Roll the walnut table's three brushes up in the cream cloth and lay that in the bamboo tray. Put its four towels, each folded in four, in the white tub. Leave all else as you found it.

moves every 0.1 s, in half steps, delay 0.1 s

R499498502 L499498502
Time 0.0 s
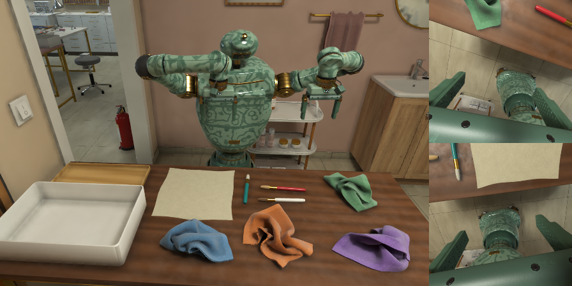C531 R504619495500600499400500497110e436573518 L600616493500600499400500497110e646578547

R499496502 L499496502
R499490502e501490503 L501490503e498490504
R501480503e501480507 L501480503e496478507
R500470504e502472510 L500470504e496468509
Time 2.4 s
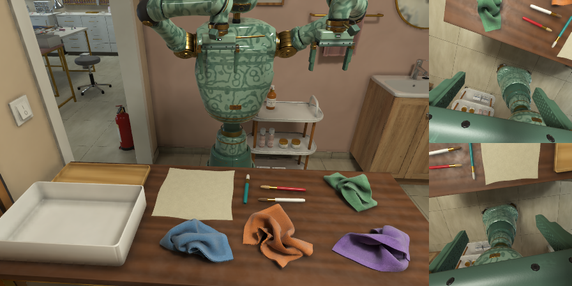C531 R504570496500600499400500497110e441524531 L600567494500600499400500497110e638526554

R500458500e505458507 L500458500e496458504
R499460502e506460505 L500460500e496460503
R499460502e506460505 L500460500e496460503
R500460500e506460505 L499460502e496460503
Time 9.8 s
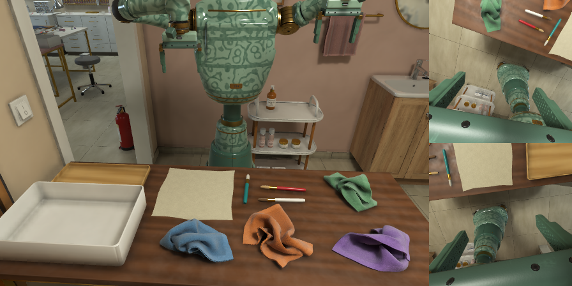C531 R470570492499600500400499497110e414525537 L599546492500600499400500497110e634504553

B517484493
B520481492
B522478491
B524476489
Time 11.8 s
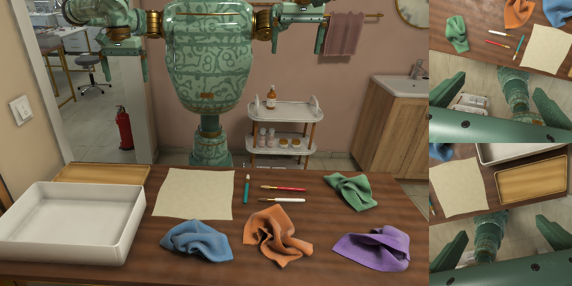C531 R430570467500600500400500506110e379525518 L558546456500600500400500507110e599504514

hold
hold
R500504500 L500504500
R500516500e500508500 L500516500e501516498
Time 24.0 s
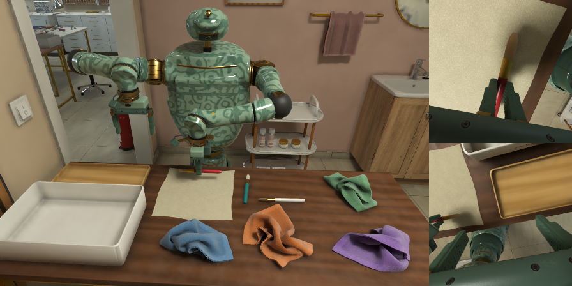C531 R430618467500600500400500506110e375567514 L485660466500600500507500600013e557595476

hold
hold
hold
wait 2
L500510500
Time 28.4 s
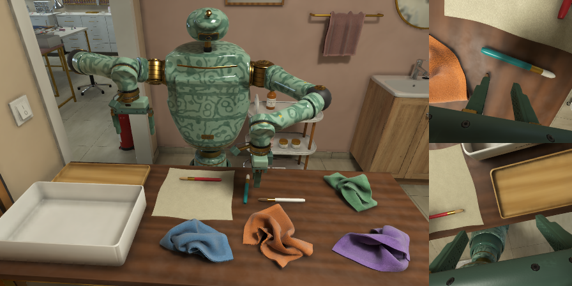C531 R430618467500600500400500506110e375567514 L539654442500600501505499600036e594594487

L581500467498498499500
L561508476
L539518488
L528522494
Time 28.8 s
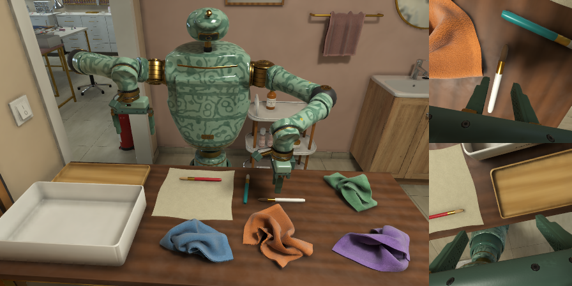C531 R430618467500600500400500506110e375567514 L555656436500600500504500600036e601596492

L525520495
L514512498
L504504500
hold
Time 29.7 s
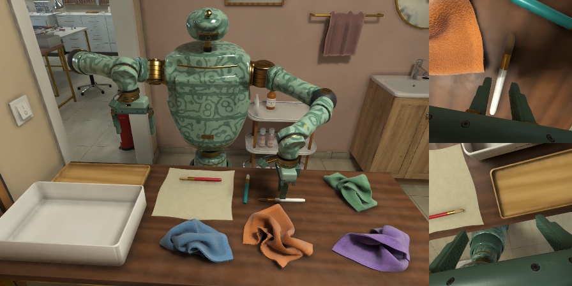C531 R430618467500600500400500506110e375567514 L558663435500600500504500600030e601600493

L499532502
L500528500
L499516502
L499504502
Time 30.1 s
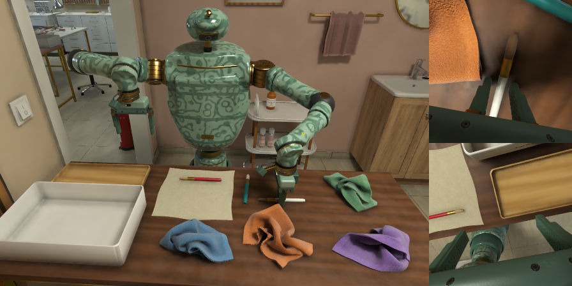C531 R430618467500600500400500506110e375567514 L557670435500600500504500600030e601603492

hold
L500502500500500500495
hold
hold
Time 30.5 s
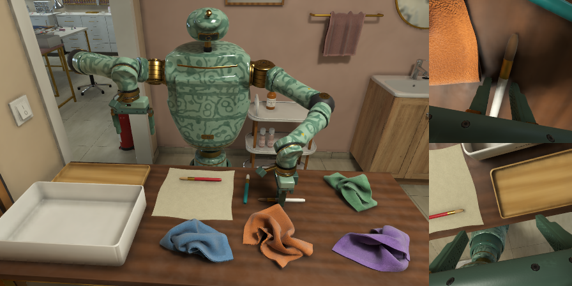C531 R430618467500600500400500506110e375567514 L557670435500600500503500600025e601603492

L501500503500500500495
hold
L499500502502500501495
hold
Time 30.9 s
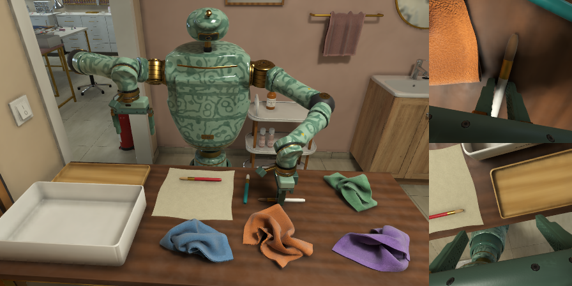C531 R430618467500600500400500506110e375567514 L557670435500600500503500600015e601603493

L500502500500500500495
hold
L502502501500500500496
hold
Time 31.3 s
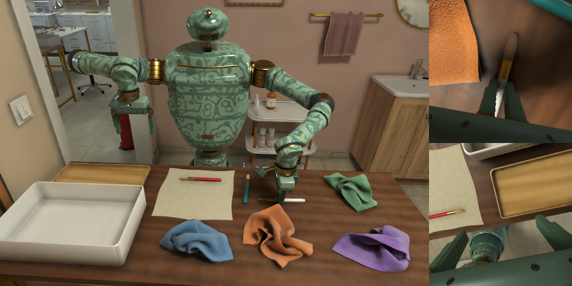C531 R430618467500600500400500506110e375567514 L557670435500600500503500600013e601603493

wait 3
L498482504
L496464507
L496454509
L493456510
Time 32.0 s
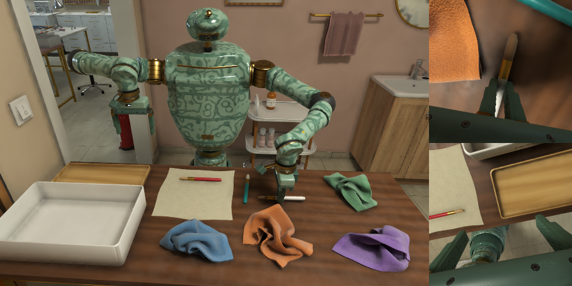C531 R430618467500600500400500506110e375567514 L557665436499600500503500600013e602600493

L471460514
L447466521
L434470525
L431472526
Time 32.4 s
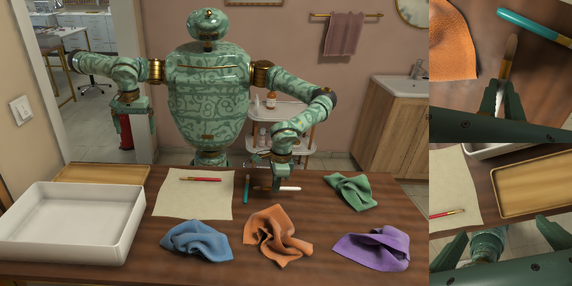C531 R430618467500600500400500506110e375567514 L549657439500600500503500600013e599596491

L424484523
L416494517500502500500
L410500516
L410502516500502500500
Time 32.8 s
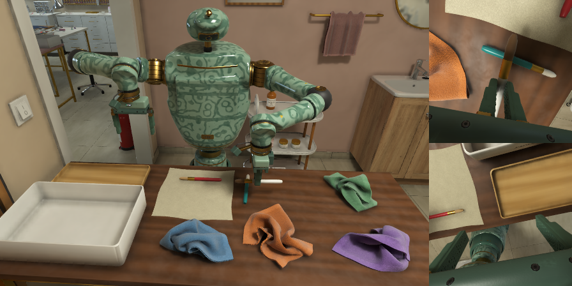C531 R430618467500600500400500506110e375567514 L532654443500600500504500600013e590594484

L410502516e435492473
L410500516499502502500
L412500517
L412502517500502500500
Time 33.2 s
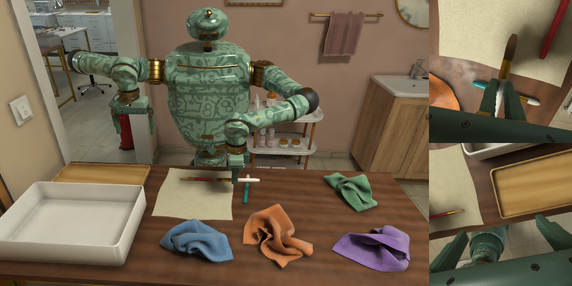C531 R430618467500600500400500506110e375567514 L513655446500600500505500600013e575593479

L410500516500504500500
L412502515
L429514512
L446528509
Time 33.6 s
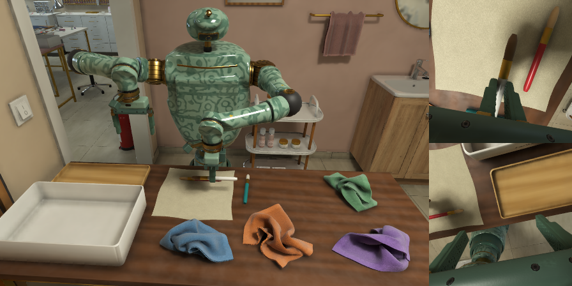C531 R430618467500600500400500506110e375567514 L494656449500600500507500600013e559594476

L456534507
L462532506
L476528504
L490522502
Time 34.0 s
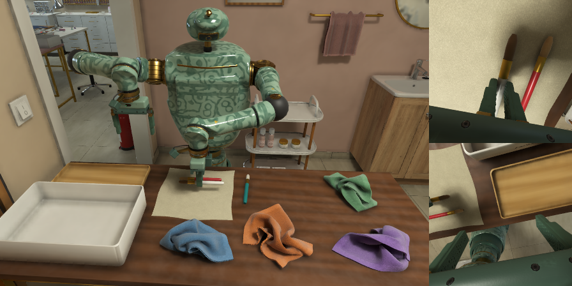C531 R430618467500600500400500506110e375567514 L485663450500600500507500600013e551599476

L499518502
L502518501
L502518501
L502518501
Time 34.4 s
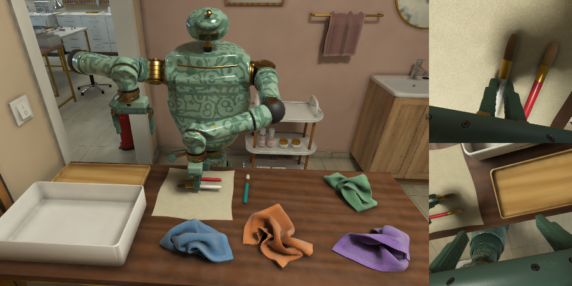C531 R430618467500600500400500506110e375567514 L484667450500600500507500600013e551602476

L500510500
hold
hold
hold
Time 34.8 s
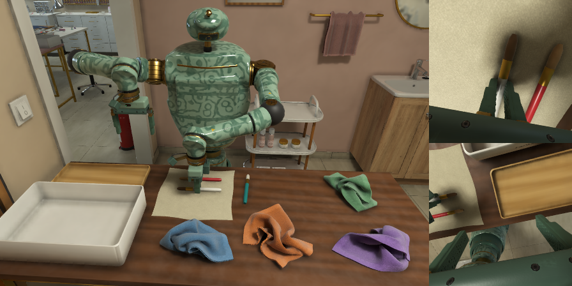C531 R430618467500600500400500506110e375567514 L484669450500600500507500600013e551602476

L502500501500500500511
hold
hold
hold
L499488502
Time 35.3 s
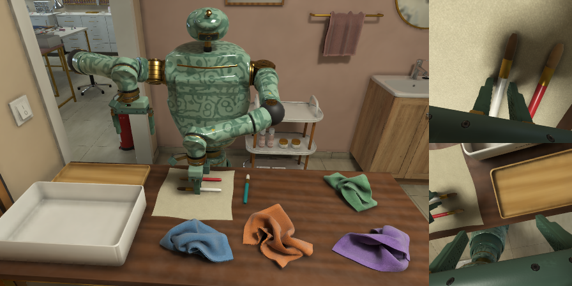C531 R430618467500600500400500506110e375567514 L484669450500600500507500600024e551603476

L499468502
L500454500
L500452500
L500462500
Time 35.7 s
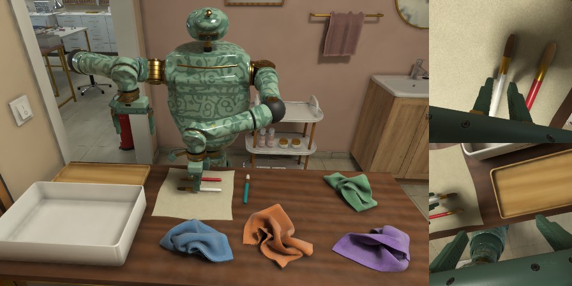C531 R430618467500600500400500506110e375567514 L484662450500600500507500600024e552598476

hold
hold
L501500503
hold
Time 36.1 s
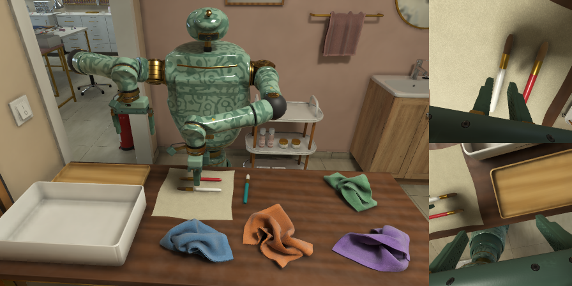C531 R430618467500600500400500506110e375567514 L484659450500600500507500600024e552596476

hold
L515496501500486500503
L531494500500472500500
L539492502500466500500
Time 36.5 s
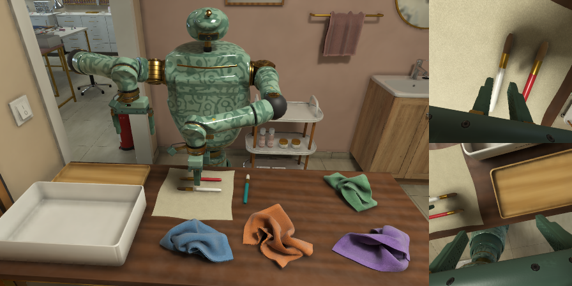C531 R430618467500600500400500506110e375567514 L486659450500600500500500600027e555595476

L539492502500466500500
L539492502500466500500
L539492502500466500504
L539492502500466500500
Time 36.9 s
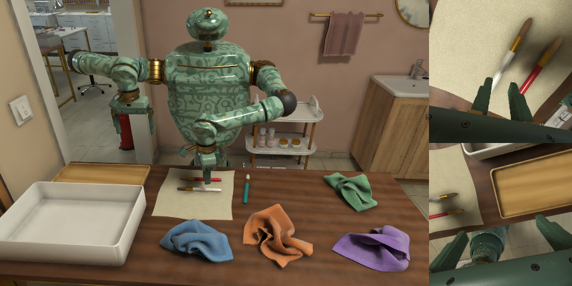C531 R430618467500600500400500506110e375567514 L494657450500600500478500598027e561593476

L538492501500466500500
L537492503501468498500
L537492503501468498504
L538492503500466500500
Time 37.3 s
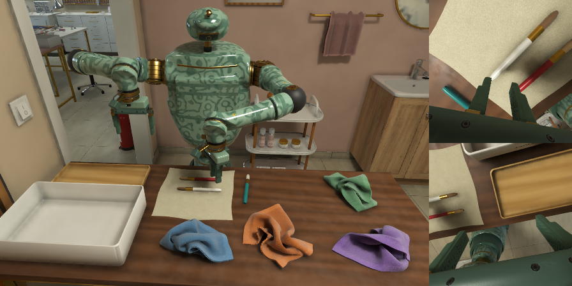C531 R430618467500600500400500506110e375567514 L503656451500600500452500588035e570589477

L539492502502466501500
L539492502502466501500
L538494501500466500500
L535500502500468500500
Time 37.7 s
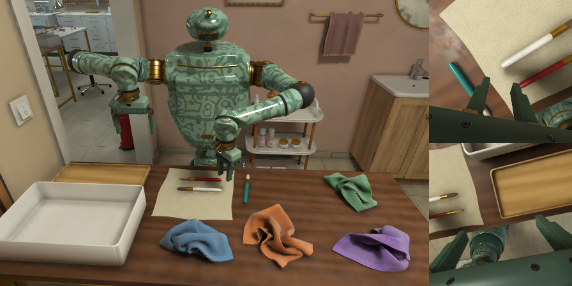C531 R430618467500600500400500506110e375567514 L511654451499600500431499572035e578586480

L532504503501470498500
L530508502501470498500
L529508501500468500500
L530508502500468500500
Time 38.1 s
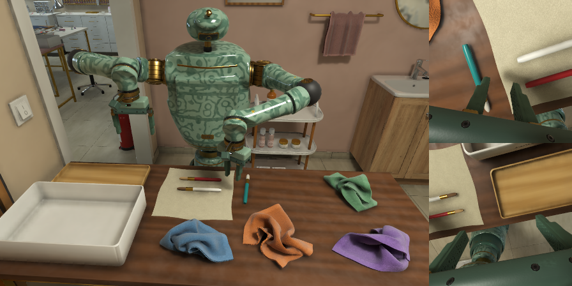C531 R430618467500600500400500506110e375567514 L518656451500600500416500554035e583585482

L530508502500470500500
L530510502500470500500
L530508502500468500500
L530508502500468500500
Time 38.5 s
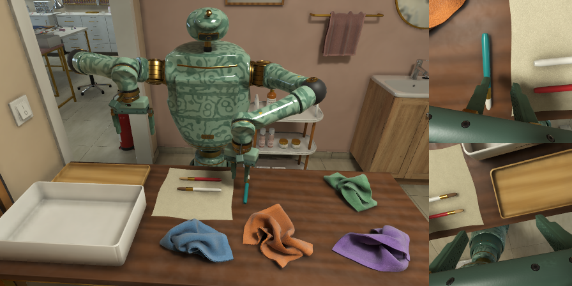C531 R430618467500600500400500506110e375567514 L524658451499600500406499533035e588585484

L529508501501472498500
L517504502501482498500
L506500501500494500500
hold
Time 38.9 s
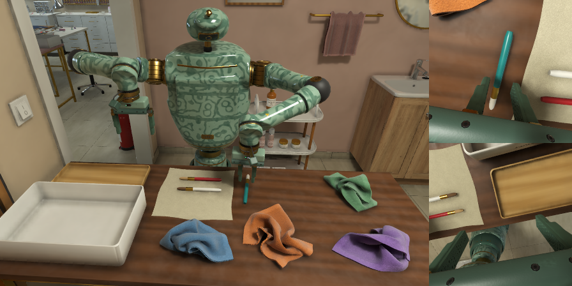C531 R430618467500600500400500506110e375567514 L529659452500600500401500517035e591585485

hold
L500514500
L501528498
L503534499
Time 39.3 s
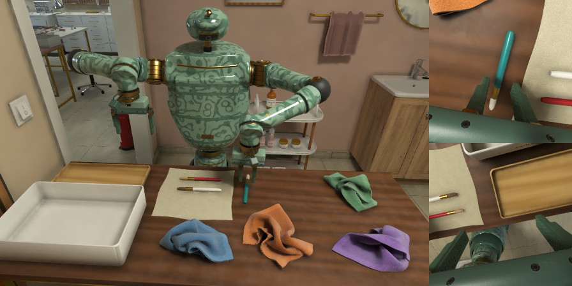C531 R430618467500600500400500506110e375567514 L529661451500600501401500517035e590587485

L503534499
L503532499
L502528501
L499516502
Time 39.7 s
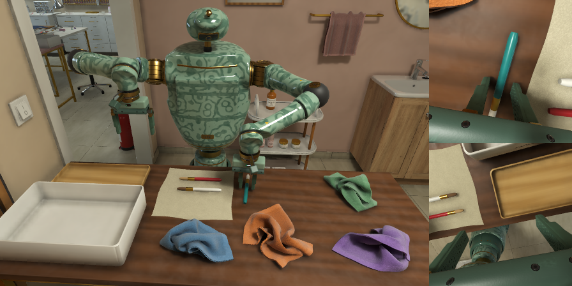C531 R430618467500600500400500506110e375567514 L530668451500600501401500517035e590590485

hold
hold
L500500500500500500495
hold
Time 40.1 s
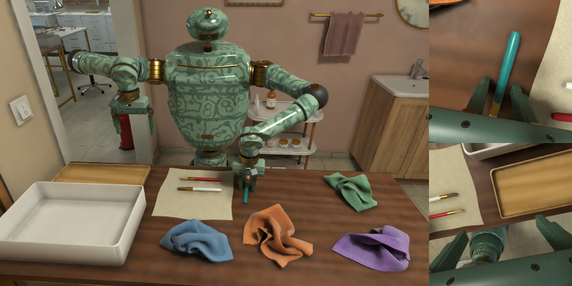C531 R430618467500600500400500506110e375567514 L530670451500600500401500517034e590591485

L500500500500500500495
hold
L500500500500500500495
hold
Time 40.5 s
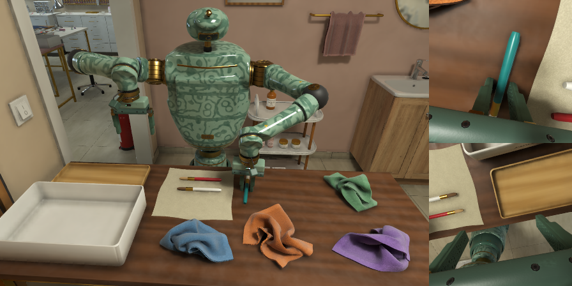C531 R430618467500600500400500506110e375567514 L530670451500600500401500517020e590591484

L499500502500500500495
hold
L499500502500500500495
hold
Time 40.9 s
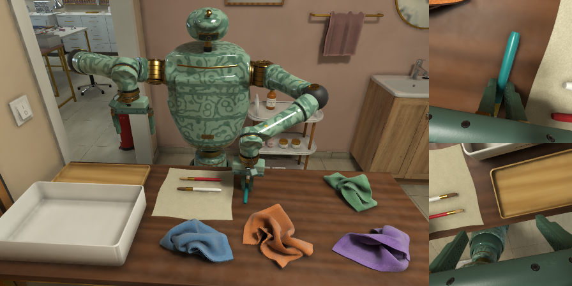C531 R430618467500600500400500506110e375567514 L530670451500600500401500517013e590591484

hold
L502500501
L502500501499500502496
hold
hold
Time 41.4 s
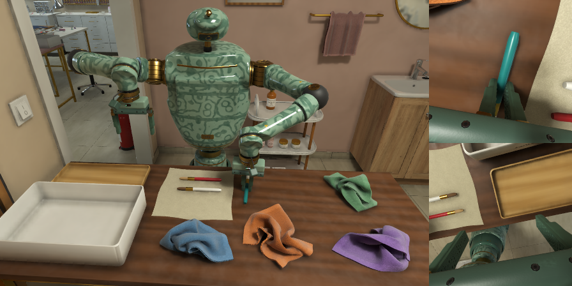C531 R430618467500600500400500506110e375567514 L530670451499600500401499517013e590591485

hold
hold
L497480501
L495458502
L494448504
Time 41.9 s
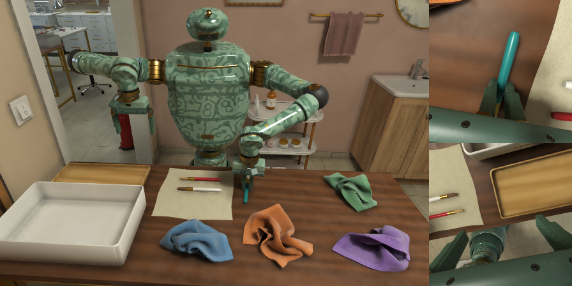C531 R430618467500600500400500506110e375567514 L529667451499600500401499517013e590589485

L491450505501502498500
L482468505501514498500
L473488505500528500500
L466496506500534500500
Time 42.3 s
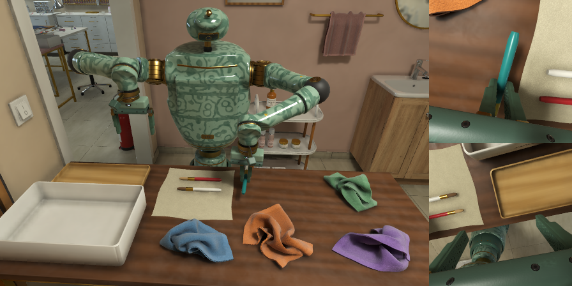C531 R430618467500600500400500506110e375567514 L526659452500600500403500524013e588585484

L466496506500534500500
L465498507500534500500
L465498507499534502500
L466498506499534502500
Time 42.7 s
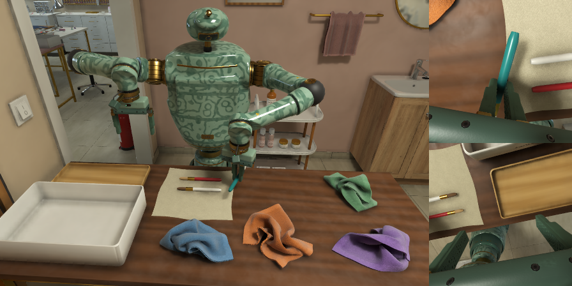C531 R430618467500600500400500506110e375567514 L519658453500600500412500548013e583587481

L467496504500534500500
L466496506500534500500
L465498507500534500500
L468498506499534502500
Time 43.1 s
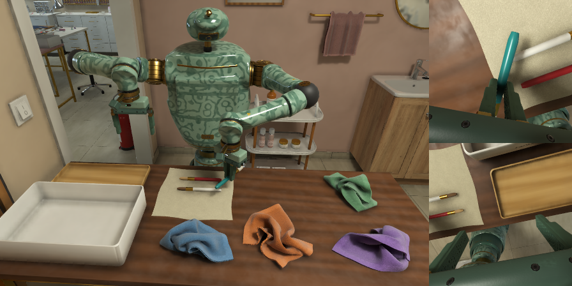C531 R430618467500600500400500506110e375567514 L513658454500600500425500566013e579588480

L468496506499534502500
L466496506500534500500
L466496506500534500500
L466496506500536500500
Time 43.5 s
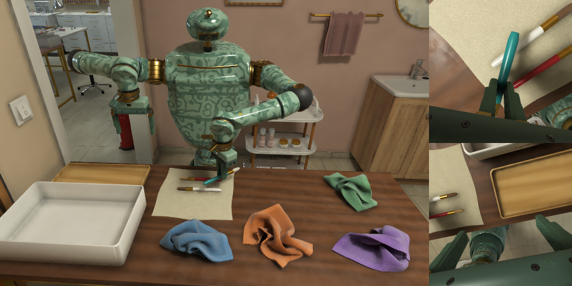C531 R430618467500600500400500506110e375567514 L504657455500600500447500585013e571590478

L468498506500534500500
L466498506499534502500
L466496506499534502500
L466496506498534499500
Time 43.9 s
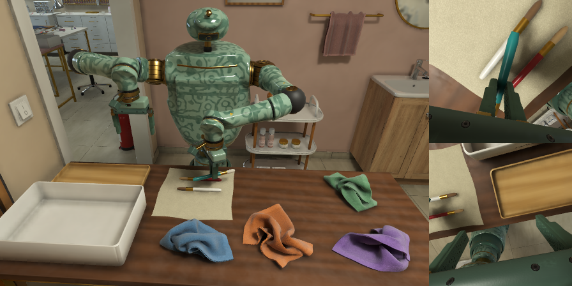C531 R430618467500600500400500506110e375567514 L497657456499600500471499596013e565592476

L466496506498534499500
L465496507500534500500
L468502506499532502500
L470522507499526502500
